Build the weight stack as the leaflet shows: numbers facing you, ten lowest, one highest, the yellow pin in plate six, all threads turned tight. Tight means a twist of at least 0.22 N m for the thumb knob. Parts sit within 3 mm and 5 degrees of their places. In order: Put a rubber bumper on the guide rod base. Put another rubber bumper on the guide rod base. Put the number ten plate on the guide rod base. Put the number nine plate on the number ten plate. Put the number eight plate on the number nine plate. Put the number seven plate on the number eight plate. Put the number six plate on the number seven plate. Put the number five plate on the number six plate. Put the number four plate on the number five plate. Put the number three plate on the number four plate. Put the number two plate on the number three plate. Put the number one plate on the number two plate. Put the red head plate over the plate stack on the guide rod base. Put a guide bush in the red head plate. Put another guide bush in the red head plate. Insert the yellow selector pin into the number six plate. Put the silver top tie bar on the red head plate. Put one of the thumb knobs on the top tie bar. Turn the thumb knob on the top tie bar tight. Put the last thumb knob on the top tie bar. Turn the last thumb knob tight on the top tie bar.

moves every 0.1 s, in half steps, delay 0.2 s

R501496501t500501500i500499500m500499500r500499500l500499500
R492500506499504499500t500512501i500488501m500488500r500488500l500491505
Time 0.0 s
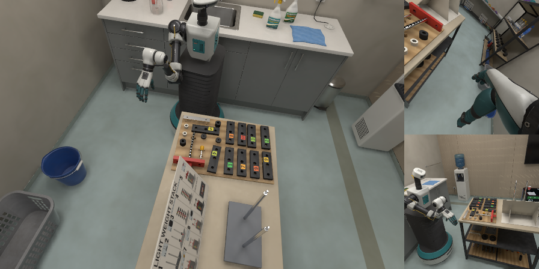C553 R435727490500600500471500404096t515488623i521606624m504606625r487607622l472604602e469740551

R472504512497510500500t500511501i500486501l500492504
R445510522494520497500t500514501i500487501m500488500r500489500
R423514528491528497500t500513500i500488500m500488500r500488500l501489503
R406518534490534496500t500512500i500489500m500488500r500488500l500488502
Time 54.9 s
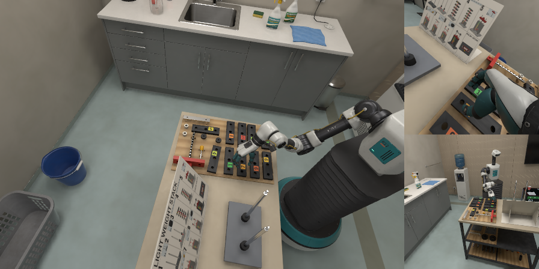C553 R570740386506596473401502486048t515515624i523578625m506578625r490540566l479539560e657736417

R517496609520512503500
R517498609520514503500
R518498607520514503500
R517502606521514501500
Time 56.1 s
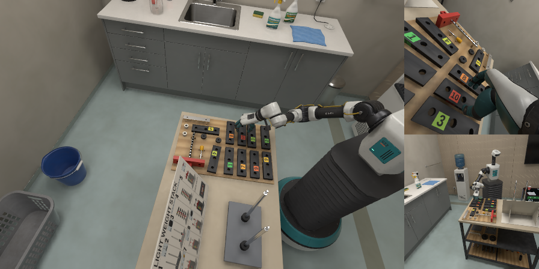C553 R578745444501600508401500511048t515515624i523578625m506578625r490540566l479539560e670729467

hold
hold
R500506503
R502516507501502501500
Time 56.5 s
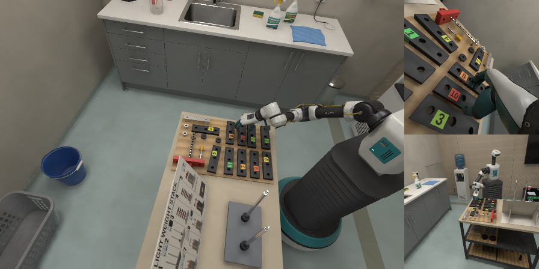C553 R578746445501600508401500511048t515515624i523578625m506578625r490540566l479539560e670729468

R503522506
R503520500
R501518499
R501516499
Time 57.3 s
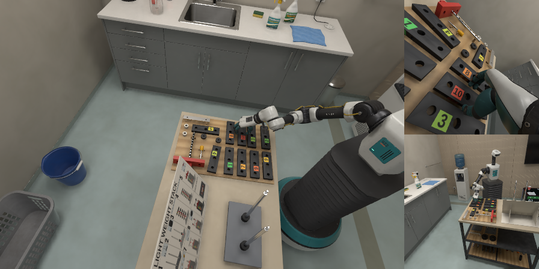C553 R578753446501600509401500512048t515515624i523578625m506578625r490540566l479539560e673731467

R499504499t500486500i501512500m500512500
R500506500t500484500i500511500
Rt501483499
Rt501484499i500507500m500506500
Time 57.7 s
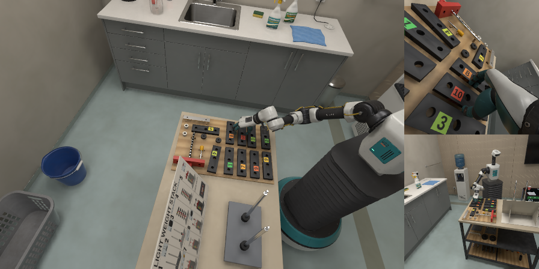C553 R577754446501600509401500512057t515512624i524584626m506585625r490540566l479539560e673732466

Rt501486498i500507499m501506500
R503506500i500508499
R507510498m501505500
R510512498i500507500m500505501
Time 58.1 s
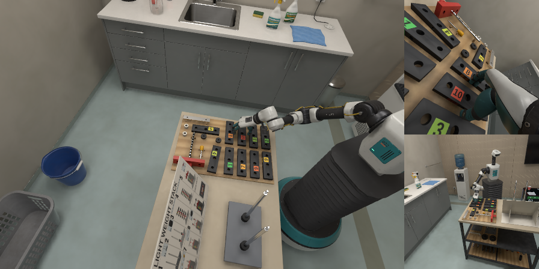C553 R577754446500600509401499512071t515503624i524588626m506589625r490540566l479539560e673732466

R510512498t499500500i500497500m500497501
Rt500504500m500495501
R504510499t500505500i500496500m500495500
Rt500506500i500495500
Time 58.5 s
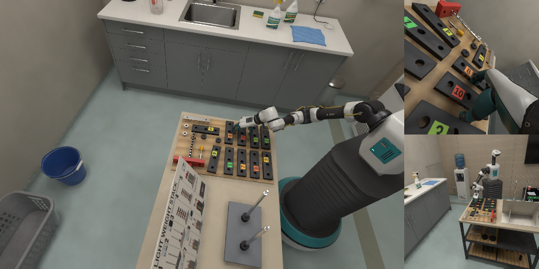C553 R578754446499600509401498512075t515501624i523589625m507591625r490540566l479539560e674732467

Rt500506500i500495500m500495500
Rt500506500m500495501
Rt500505500i500495500m500499501
Rt500505500i500495500
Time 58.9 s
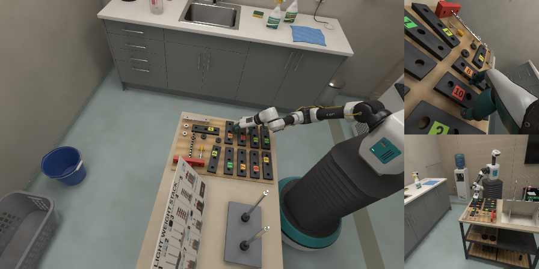C553 R578754446499600510401497512064t515508624i523583625m506591625r490540566l479539560e674732467

Rt500505500i500495500
Rt500504500i500495500m500499500
Rt500499500i500495500
Ri500495500m500499501
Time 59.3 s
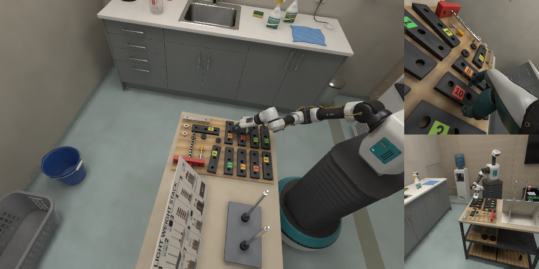C553 R578754446499600510401497512057t515513624i523577625m506592625r490540566l479539560e674732467

Rt500506500i500498500m500496501r500500499
Rt501519497i499492498m500490500r500500497l500501498
Rt502530494i499486497m500485499l501500497
Rt502531493i499485497m500483499r500500497l501501497
Rt502531493i499480496m500488499r500500497l501501498
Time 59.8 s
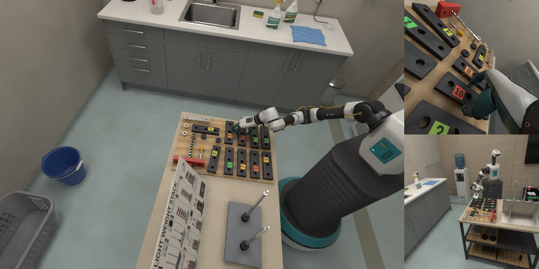C553 R578755446499600509401498512051t515515624i523575625m506588625r490540564l478539558e674732467

Rt502531492i498478495m500493499r500500497l501500498
Rr500500497l500500498
Rr500500497l500500498
Rl500500498
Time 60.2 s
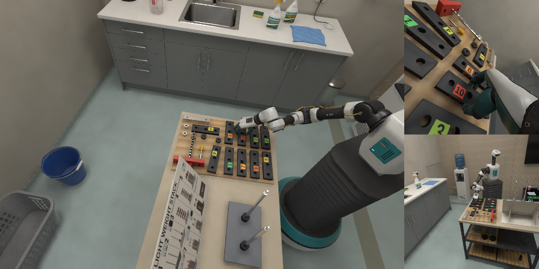C553 R578755446500600509401499512044t515517624i524576625m506577624r490540561l479540555e674732466

Rr500501497l500501498
R501498499500500500500
hold
Rt503531492r499501499l500501498
hold
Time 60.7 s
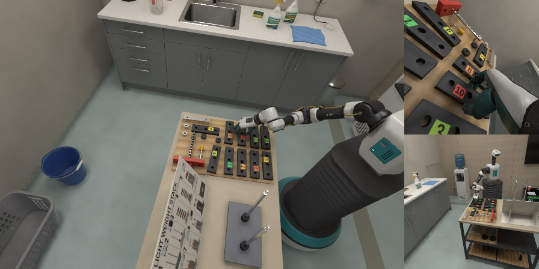C553 R579755446500600509401499512044t515517624i524576625m506577624r490541557l479541552e674732466

R501496499
Rr500502499
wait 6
Rt502525494i498483496m500495498
Rt501510498i499493499m500498499
Rt500499500i500501500m500501500
Rt500497500i500503500m500503500
Rt500497500i500503500m500504500
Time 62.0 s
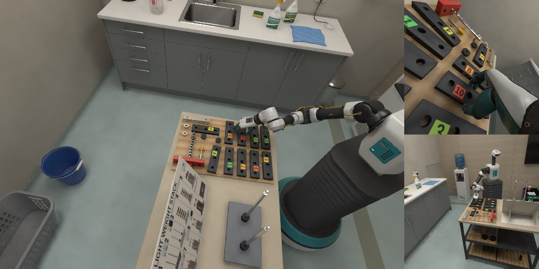C553 R578755446501600509401499512046t515516624i524576625m506577624r490543556l478542550e674732467

Rm500503500
Rm500498500
Rt500499500i500501500m500498501r500499502l500499501
Rt500506500i500495500m500497501r500497510l501497509
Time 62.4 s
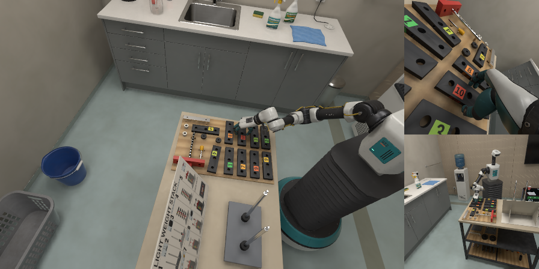C553 R578755446501600509401499512052t515513624i524579625m506581624r490543556l478542550e674732467

Rt500505500m500496501
Rt500505500i500495500m500496500r500499507
Rt500501500i500499500m500501500
Rt500511499i499494499m500496499r500501500
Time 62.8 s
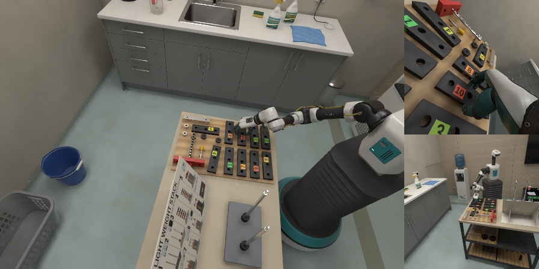C553 R578755446501600509401499512047t515515624i524577626m506578625r490540565l479539559e674732467

Rt501523496i499489498m500490498r500500497l500500498
Rt503533492i498484497m499485496l501500497
Ri499484497r500500497
Rt503533491i499482496m499485495r500500497l501501497
Rr500500497
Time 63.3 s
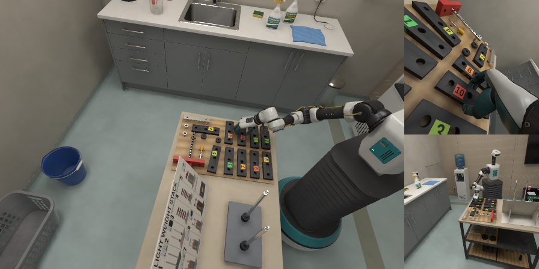C553 R578755446501600509401500512044t515517624i523576625m506576625r490540563l479539557e674732467

Rr500500497l500500498
Rm500485496r500500497l500500498
hold
hold
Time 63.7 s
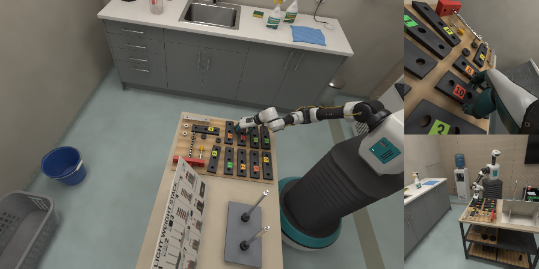C553 R578755446501600509401500512044t515517625i524576625m506576625r490540560l479539554e674732467

Rr500501498l500501498
R501496499500498500500
hold
Rr499501499l500501499
R501496499500500500500
hold
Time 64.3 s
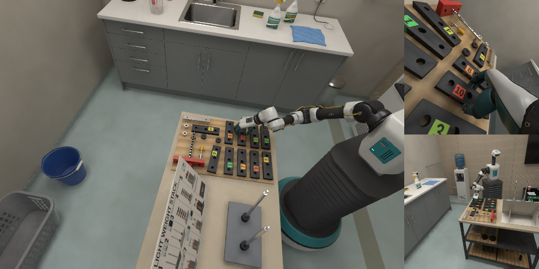C553 R578755446501600509401500512044t515517625i524576625m507576625r490541556l478541551e674732467

Rt501519496i499490498m500492498
Rt500502500i500499500m500499500
Rt500498500i500502500m500502500r501500500
Rt500497500i500504500m500504500
Rm500503500
R501496499i500501500m500501500
R501492499m500499500
R500480497r499500503l500499501
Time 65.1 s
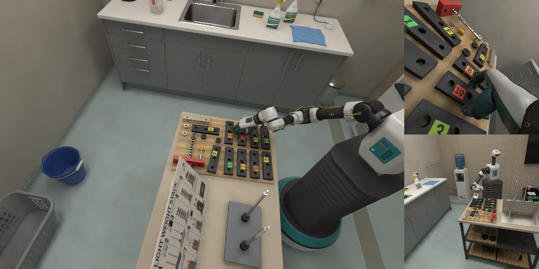C553 R578755446501600509401500512051t515513625i524579625m507580625r491542556l478541551e674732467

R500468497
R501460496t500501500r500500504l501498505
R501458496r500500504l500499504
R501460496r500500504l500499503
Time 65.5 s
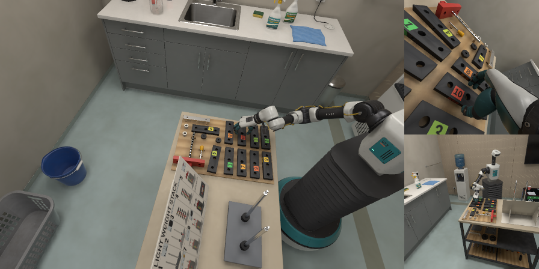C553 R578752445501600509401500512051t515513625i524579625m507579625r490542558l478541552e673731467

R501470496t500501500l500500502
Rr500500502
Ri499500500r500500502l501500502
hold
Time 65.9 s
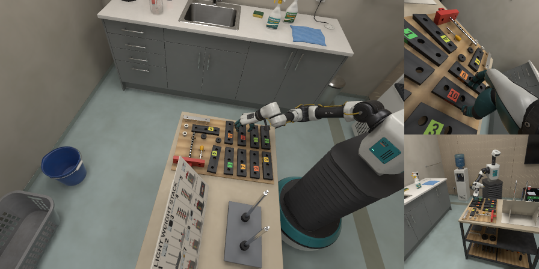C553 R578745445501600509401500512050t515514625i524579625m507579625r490541563l478539556e670729468

Rr500499501l500500502
R500496500r500499501l500500502
R494500503497500506500
R486506503494500511500
R480512506493500516500r500500501
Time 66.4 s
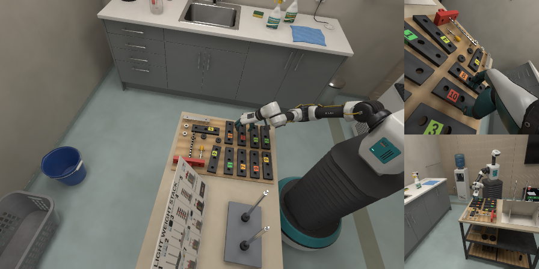C553 R578745445501600509401500512050t515514625i523579625m507579625r490541565l479539559e670728468

R476516507492498520500
R477514509493498518500
R483512506495500514500
R492512500497500509500
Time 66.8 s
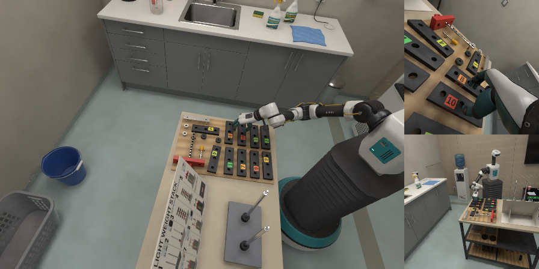C553 R573748446491600504401491511050t515514625i523579625m507579625r490540566l479539560e673727471

R499518499
R501516499
R503514500
R504508499
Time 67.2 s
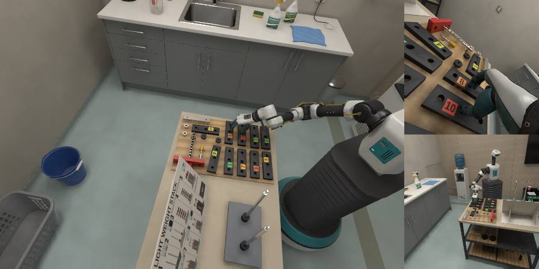C553 R570751447485599502402485511050t515514625i523579625m507579625r490541566l479539560e675728472

R501502499
R493498499
R486496500
R487490499t500502500
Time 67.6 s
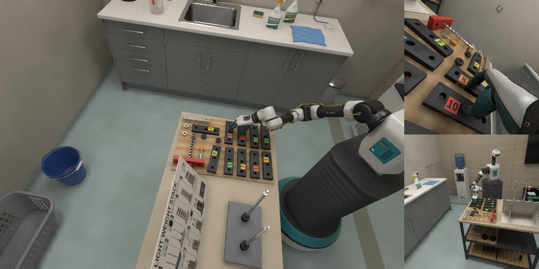C553 R570754447485599502402484511050t515514625i523579625m507579625r490541566l479539560e676730471

R494484500t500503500i500501500m499502500
R504474499501500496500t500505500
R516466496504500490500t500506499
R525466491507500484500t500503499
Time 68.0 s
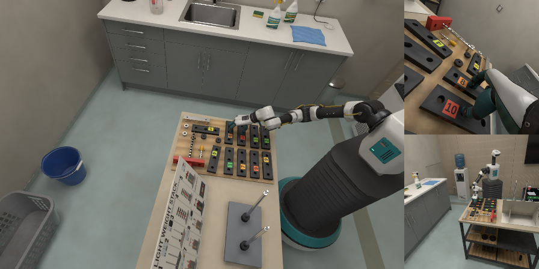C553 R568753447485599502402485511054t515510625i523579625m507579625r490541566l479539560e674730469

R535474490508502480500t500499500
R532480490508502483500
R524486493507500487500
R513490496503500491500
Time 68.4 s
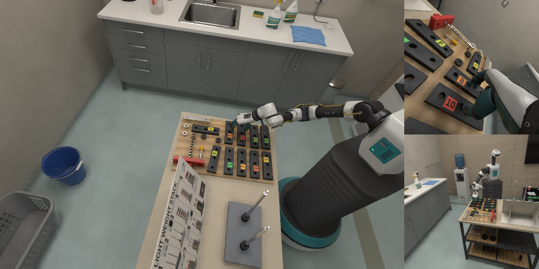C553 R573748446495600506401494512051t515515624i523580625m506580625r490541566l479539560e671729468

R507494498501500496500
hold
hold
hold
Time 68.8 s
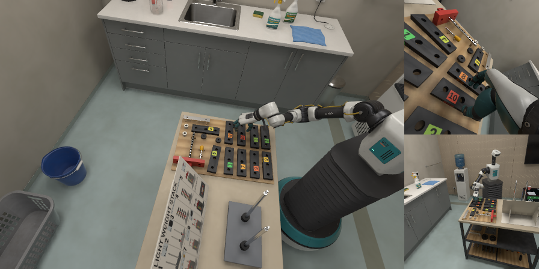C553 R576746445501600509401500512052t515513624i523580625m506580625r490541566l479539560e669729466

R494500500497500506500
R486504503496500513500
R480508506493498518500
R479510507492498520500
R482510507492498517500
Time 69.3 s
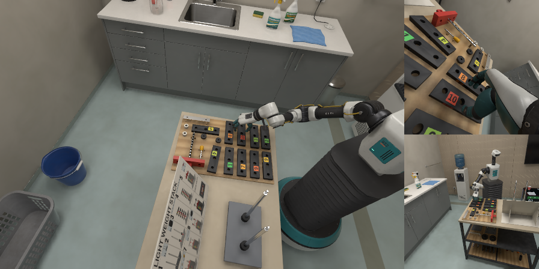C553 R574747445497600507401497512052t515513624i523580625m506580625r490541566l479539560e670729467

R487510504495500514500
R493512502
R499516499
R501516499
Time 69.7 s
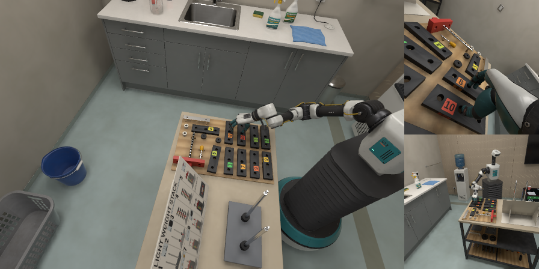C553 R570749447486599502402485511052t515513624i523580625m506580625r490541566l479539560e674728471

R501514499
R503508500
R501500499
R496496493
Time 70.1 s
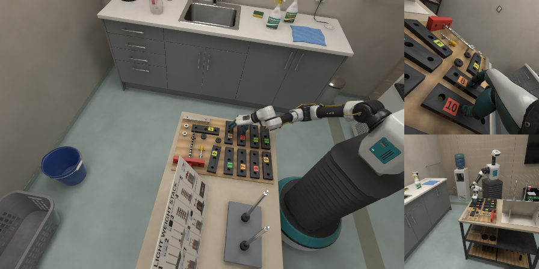C553 R569753447485599502402484511052t515513624i523580625m506580625r490541566l479539560e675730470

R489496489m501500500
R491490489t500501500
R497482492500500500500t502504500
R507474493501500496500t503505500
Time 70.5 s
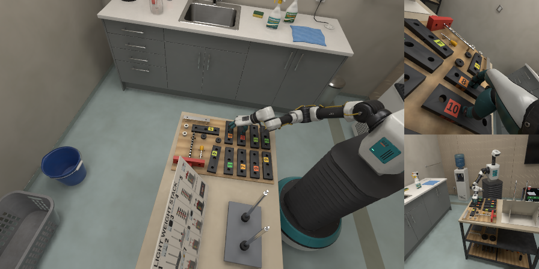C553 R568754446485599502402484511055t513510624i523580625m506580625r490541566l479539560e674731467

R517466494504500490500t503506500
R530468493507502484500t502503500
R535472490508502480500t501500500
R532480490508500480500t500499500
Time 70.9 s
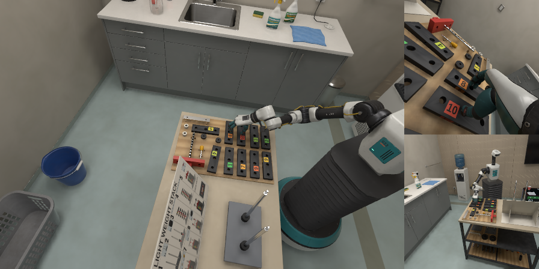C553 R569750445488599503401488511051t515514624i523580625m507580625r490541566l479539560e672731467

R524484493505500486500
Rt499499500
hold
hold
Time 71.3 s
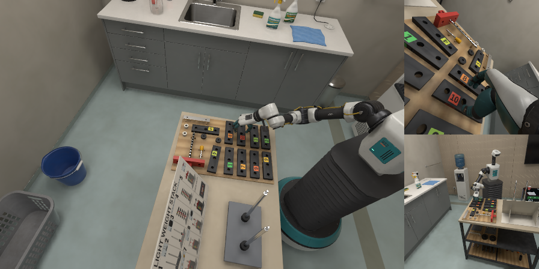C553 R575746443500600508401499511051t516514624i523580625m507580625r490541566l479539560e669730464

R506510500
R510526501501500499500
R510532501
R507528498
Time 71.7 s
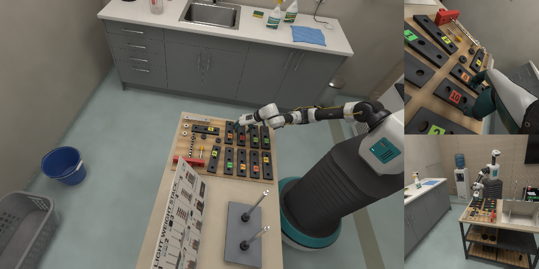C553 R576748444501600509401500511052t515514624i523580625m507580625r490541566l479539560e669731464

R504524499
R504522499
R504510499
R507502498
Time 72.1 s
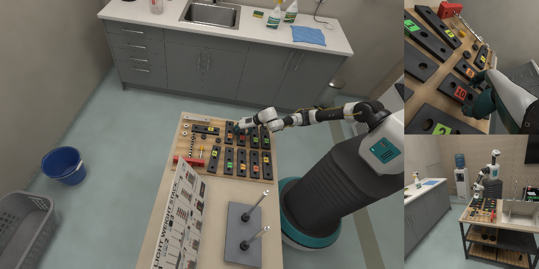C553 R577754444502600509401501512052t515514624i523580625m507580625r490541566l479539560e672733463

R510496498
R513496498
R513496498
Rm499497500
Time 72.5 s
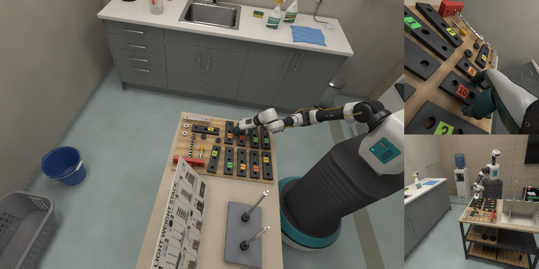C553 R578756444501600509401500511053t515514624i523582625m507582625r490541566l479539560e673734463

R503498500i500497500
R496500499
R496500499t500505500i501500500m500500499
Ri500501500m500501500
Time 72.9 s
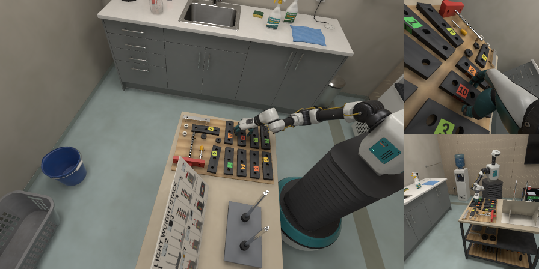C553 R579756444501600509401500511053t515514624i524582625m506582625r490541566l479539560e674733464

Ri500502500
Rt500499500i500499500
Rt500507499i500495500m500496500r500500499l500500499
Rt501518497i499490499m500490498r500500497l501500497
Rt502529493i499486498m500486497
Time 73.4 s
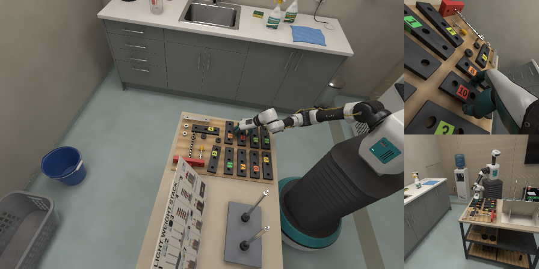C553 R578756444502600509401501512050t515516624i524581625m506582625r490541566l479539560e673734463

Rt503530491i499486497m500487496r500500497
Rt503532491i499484497m500485496r500500497l501500497
hold
Rm499485496r500500497
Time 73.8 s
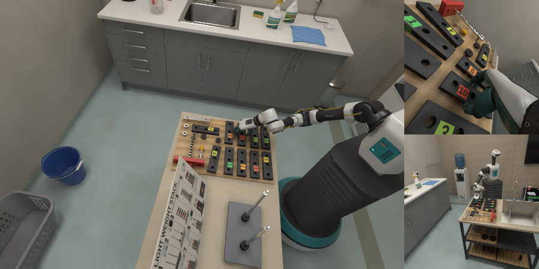C553 R578756444502600509401501512044t515519624i524578625m506578625r490540563l479539557e673734463

Ri498484497r500500497l500500498
hold
R501492499r500501497l500501498
R500478500
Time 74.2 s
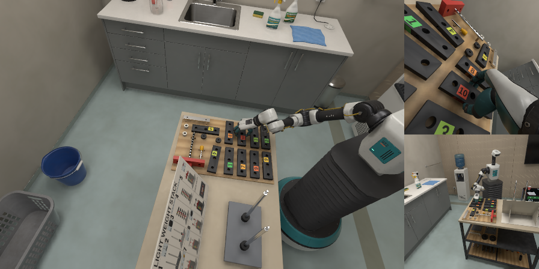C553 R578756444502600509401501512044t515519624i524578625m506578625r490540559l479539553e673734463

R500458497
R498428490500500503500r499501499l500501499
R494402477
R487392456499500504500
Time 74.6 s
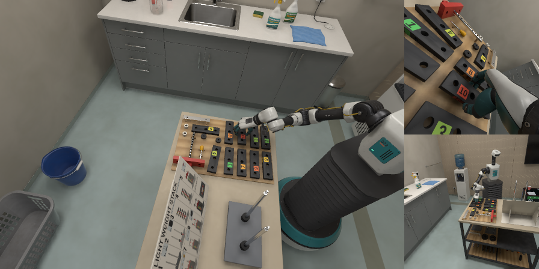C553 R578752444502600509401501512044t515519624i523578625m506578625r491541557l479540552e672733464

R481398437499500504500i499482497m500489497r500501499l500501499
R476404421499500504500
R475408417497502503500t503531490i498478496m500490497r500501499
R476414415t504524491i497478496m500493499
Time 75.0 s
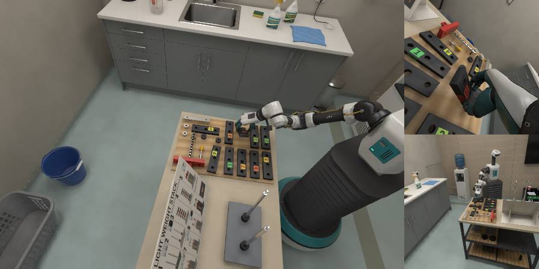C553 R575734434500600508401499512036t514523624i525581626m506567622r490542556l478541551e662732454

R478430417499500501500t501509497i499491498m500492499
R476432418499500501500t497482509i501505503m500504504r500498510l501497509
R487454445t498483509i502504503m500503505
Rt498487507i501502503m500501504
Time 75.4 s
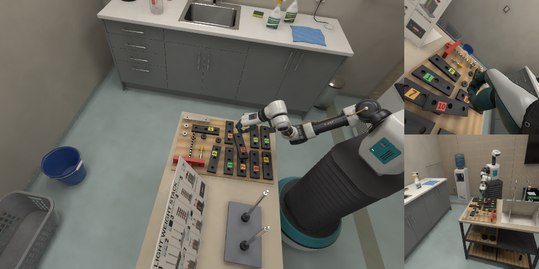C553 R569717417498600506401497513000t517551616i522560623m506558621r490543556l478542551e648728426

Rt499500502i501497501r500500503
Rt500505500i500494500m500494500
Rt500506500i500493500m500494500
R503496497t500505500i500494500m500494500
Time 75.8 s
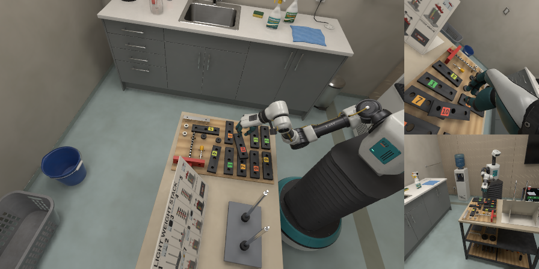C553 R567713413498600506401497513009t515537625i524561626m506560626r490540566l479539559e645724416

R503494497i500493500m500494500
R503484500t501506498i499495498m500496498e500488503
R503470500t502518493i498490496m500492495r500500497l500501498e503474503
R503454500t503527488i497488494m499488493l501500497e506456503
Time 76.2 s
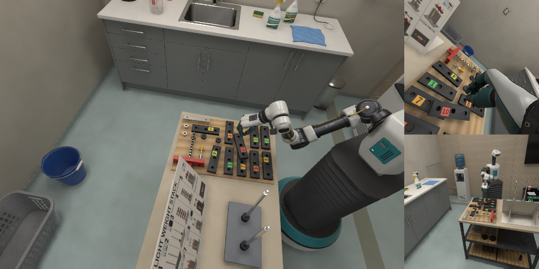C553 R567713413498600506401497513000t515542625i524553626m506553626r490540566l479539559e645724416

R504446499t502517493i498492497m499492496r500500497l501500497e507448501
R504440499t501506498i498497499m500497499r500500497l501500497e504442501
R503444500t500499500i499499500m501500500r500500497e504446501
R501450499r500500497l500500498e506450503
